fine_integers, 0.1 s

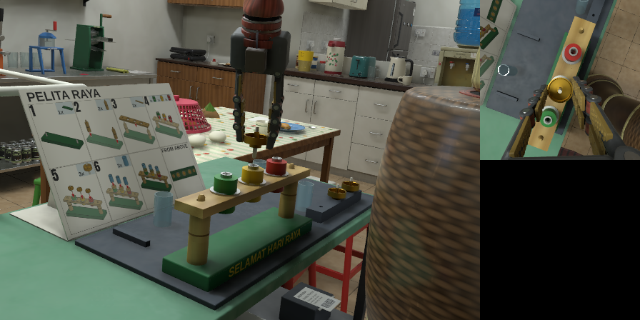R 464 -10 240, 13 -24 -96, -87 -49 0, 43. Camera -76 680 410, 62 -75 -25, -75 -65 9
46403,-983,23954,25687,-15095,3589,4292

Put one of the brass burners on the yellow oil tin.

46358,-975,23543,25677,-15109,3619,3417
